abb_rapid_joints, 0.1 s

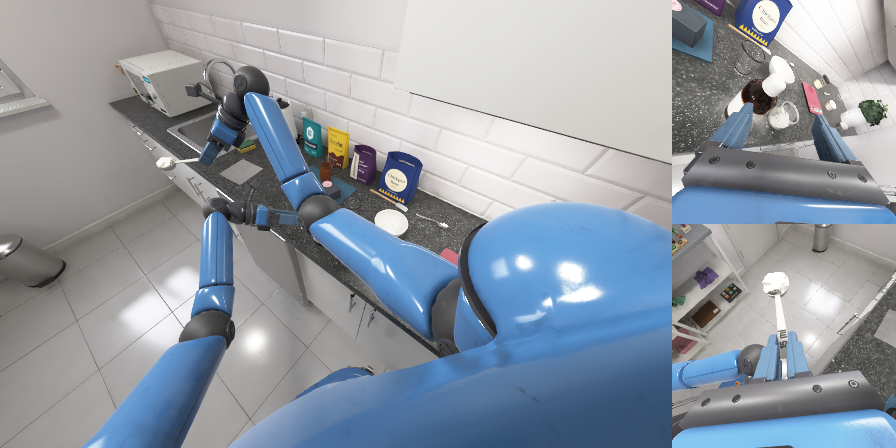R joints -8 64 72 42 -107 139, 715 15 384, 22 68 -70, 95 -31 -1, 13. L joints -17 41 65 69 -95 142, 579 -153 185, -26 -90 -36, -83 1 56, 83. Torso joints 712. Base. Head -29 50. Camera 99 -36 724, 56 -31 -77, -48 -88 0
T_ROB_R: MoveAbsJ [-7.7,64.0,71.7,42.0,-106.8,139.4], vmax, fine, tool0;
T_ROB_R: g_MoveTo 13.2;
T_ROB_L: MoveAbsJ [-16.9,40.8,65.1,69.1,-94.9,142.3], vmax, fine, tool0;
T_ROB_L: g_MoveTo 83.0;
Set_torso [712.2];
Set_base [0.0,0.0,0.0];
Set_head [-28.6,50.0];

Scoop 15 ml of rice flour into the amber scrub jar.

T_ROB_R: MoveAbsJ [-11.5,68.4,68.1,40.2,-105.8,141.7], vmax, fine, tool0;
T_ROB_R: g_MoveTo 0.0;
T_ROB_L: MoveAbsJ [-21.5,44.4,67.9,54.5,-89.5,153.8], vmax, fine, tool0;
